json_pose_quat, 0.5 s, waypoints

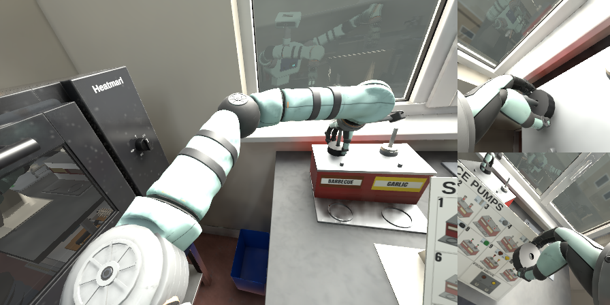R 633 -240 296, 0 1 -100, 83 56 0, 47, tips 13 9 105, 19 69 105, 6 69 106. L 677 283 153, 0 -2 -100, -54 -84 1, 51, tips 12 -7 105, 20 -70 105, 5 -69 106. Base. Head 54 26. Camera 160 73 497, 43 72 -54, 79 -59 -17
{"right": {"position": [0.633, -0.240, 0.296], "rotation": [0.005, -0.471, -0.882, -0.004], "gripper": 0.047, "thumb": [0.013, 0.009, 0.105], "index": [0.019, 0.069, 0.105], "middle": [0.006, 0.069, 0.106]}, "left": {"position": [0.677, 0.283, 0.153], "rotation": [0.007, 0.960, -0.280, 0.004], "gripper": 0.051, "thumb": [0.012, -0.007, 0.105], "index": [0.020, -0.070, 0.105], "middle": [0.005, -0.069, 0.106]}, "base": [0.000, 0.000, 0.000], "head": [0.938, 0.455]}

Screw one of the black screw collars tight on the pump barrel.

{"right": {"gripper": 0.032, "thumb": [0.014, 0.029, 0.102], "index": [0.018, 0.059, 0.104], "middle": [0.006, 0.059, 0.104]}, "left": {"rotation": [0.005, 0.953, -0.302, 0.005], "gripper": 0.033, "thumb": [0.014, -0.025, 0.103], "index": [0.019, -0.062, 0.105], "middle": [0.005, -0.060, 0.104]}}
